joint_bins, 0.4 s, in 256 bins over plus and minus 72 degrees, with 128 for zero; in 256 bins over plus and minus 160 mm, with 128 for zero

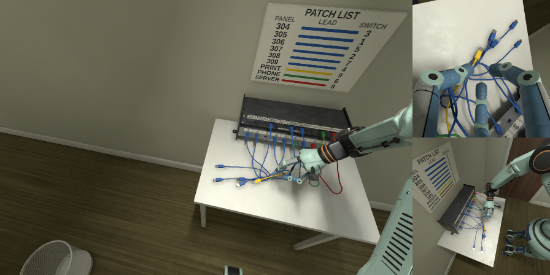R joints 17 36 104 -138 -60 91, 427 3 132, -10 60 -80, 77 55 32, 25, tips 0 -20 147, 18 10 147, -18 10 147. Torso joints 266. Base. Camera 47 226 758, 61 13 -78, 21 -98 0

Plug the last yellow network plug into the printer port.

116 141 122 125 135 123 45 128 128 128 128 128 128 128 128 128 128 128 128 128
